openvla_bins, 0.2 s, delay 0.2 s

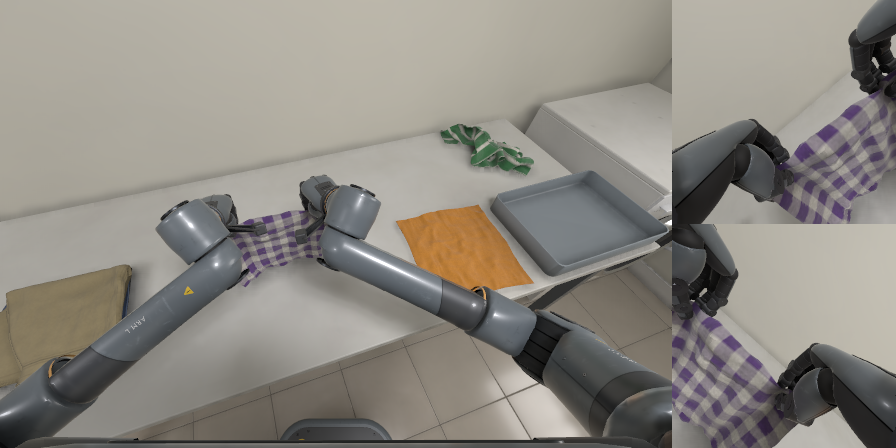R -53 -30 669, -12 39 91, -41 -85 31, 0, tips 17 42 121, 25 59 125, 6 60 124, -13 54 121. L -226 14 631, -6 50 86, 27 84 -47, 0, tips 17 -42 122, 25 -58 124, 6 -58 124, -13 -53 121. Base. Head 0 52. Camera 1504, 0 -62 -78

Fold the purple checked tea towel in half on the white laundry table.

123 112 133 143 122 133 0 128 128 128 128 128 128 128 128 128 128 128 128 122 113 133 137 125 130 0 128 128 128 128 128 128 128 128 128 128 128 128 128 128 128 128 128
